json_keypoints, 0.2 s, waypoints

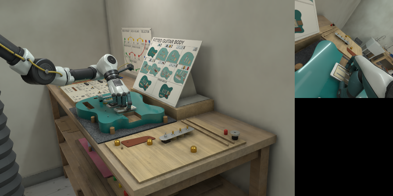R 490 -392 892, -4 -6 -100, -48 -87 8, 27, tips 16 19 107, 16 75 108, 6 45 62, -10 43 56, -22 42 51. Base. Camera -340 -1070 1272, 79 53 -30, 54 -84 -7
{"arm": {"points": [495.2, -384.5, 1012.1, 501.5, -371.9, 890.7, 478.9, -412.6, 894.3], "thumb": [15.6, 18.6, 106.5], "index": [16.2, 75.3, 107.5], "middle": [6.3, 45.2, 62.5], "ring": [-10.5, 42.5, 56.2], "little": [-21.9, 42.3, 51.2]}, "base": [0.0, 0.0, 0.000]}

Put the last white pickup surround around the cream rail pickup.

{"arm": {"points": [491.7, -389.1, 1008.5, 498.4, -378.5, 888.1, 483.4, -405.7, 888.9], "thumb": [15.9, 22.5, 105.6], "index": [17.1, 71.6, 106.3], "middle": [6.3, 44.4, 63.2], "ring": [-9.8, 41.9, 56.9], "little": [-21.3, 41.4, 52.0]}, "base": [0.1, -0.1, 0.001]}
